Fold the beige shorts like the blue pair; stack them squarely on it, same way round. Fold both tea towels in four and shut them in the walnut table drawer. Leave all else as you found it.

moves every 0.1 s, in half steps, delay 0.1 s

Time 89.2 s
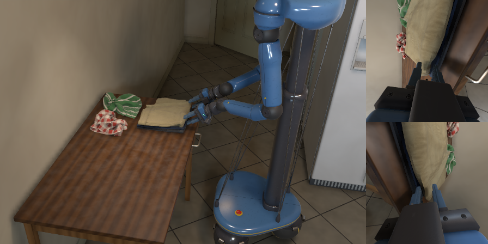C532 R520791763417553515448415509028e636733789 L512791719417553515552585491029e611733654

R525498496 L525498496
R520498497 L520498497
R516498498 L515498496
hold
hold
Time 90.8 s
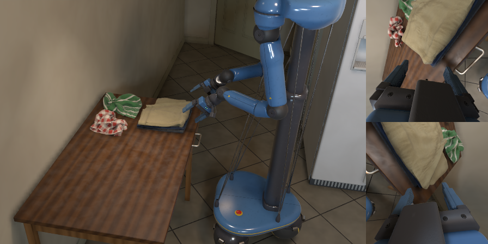C532 R526780766429569514442431542083e641732789 L516780712429569512570569519094e617732652

R492480506482524486500 L492478486514478482500
R492482506485526487500 L490482487511474481500
R489482506485526487500 L487482487509472483500
R486482508485526487500 L486482488509474483500
R486482508487528487500 L484482489508474484500
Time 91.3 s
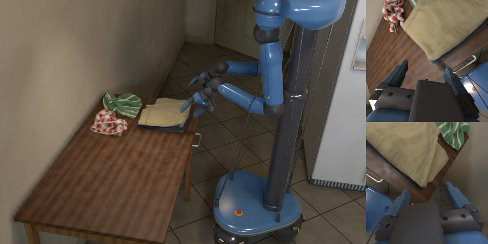C532 R524774768441580515446448566094e634734784 L513774709440580506574552543094e613734659

R486484505487528487500 L481484492508472484500
R485484507486528485500 L478484492509472483500
R483484508486528485500 L477486493508472481500
R482486506487526487500 L476486496506472482500
R479486506487526487500 L473484498508474484500
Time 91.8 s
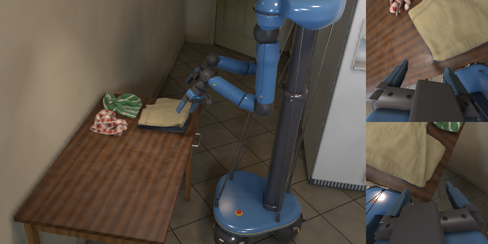C532 R520770770457588518461464585094e620736779 L508770706454589499567535566094e602736668

R478486504486528485500 L470486498509474483500
R477488503486528485500 L469488499509472483500
R475488504487526487500 L467490500508472484500
R472490504487526487500 L467490503508474484500
R472490504487528487500 L467490503508474481500
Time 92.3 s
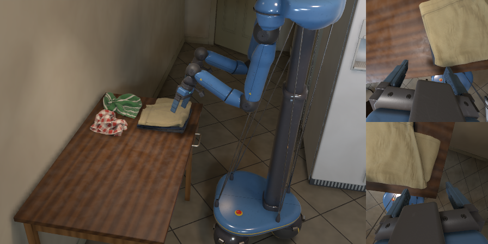C532 R513766771473595515482480596094e604736776 L500766706470595496551519584094e586736676

R471492502486528485500 L464490505508472481500
R469494499486526485500 L461492505508472484500
R466494499487526487500 L459494506508474484500
R467494500487526487500 L461496508508474484500
R473496498490522490500 L469498506507478487500
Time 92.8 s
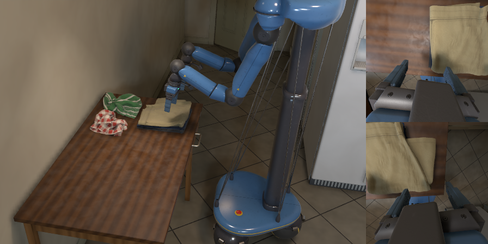C532 R505764772489599507506494600094e586732775 L489764707488599498530505595094e567732682

R480498498492516493500 L478498504505486491500
R492498499 L490498503
L498498501500498500500
hold
hold
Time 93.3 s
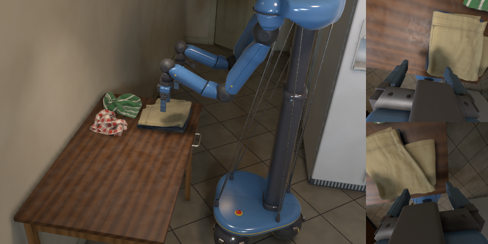C532 R500764772496600502518499598094e579729775 L484764709496600501518500598094e559728684

hold
B503502500
B508507500
B514512500
R495502496 B519516500
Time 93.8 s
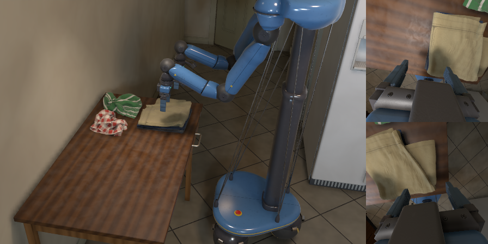C532 R499764771495600502518499598094e577729775 L483764708495600500518500598094e557728683

L494504495502500499500 B524520500
B527524500
B530527500
B531528501
L502498499 B532528501
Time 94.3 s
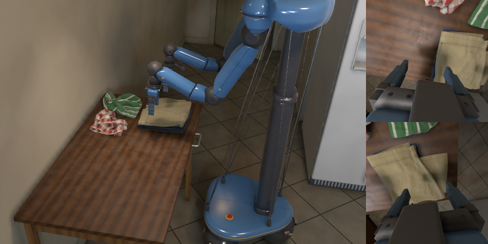C532 R483764762495600502518499598094e562729765 L466764699496600501518500598094e542728674

B531527500
B530526500
B528524500
B526522500
B522519500
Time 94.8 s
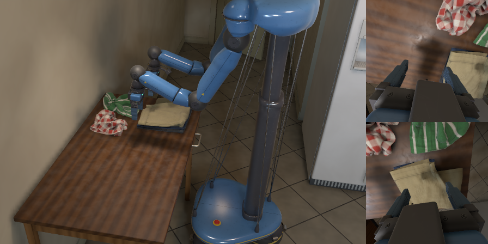C532 R465764750495600502518499598094e542729754 L448764687496600501518500598094e522728662

B517515500
B511510500
B505505500
hold
hold
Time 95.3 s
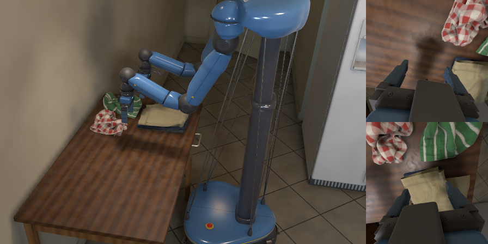C532 R453764743496600502518499598094e533729748 L437764680496600501518499598094e513728656

hold
hold
hold
hold
hold
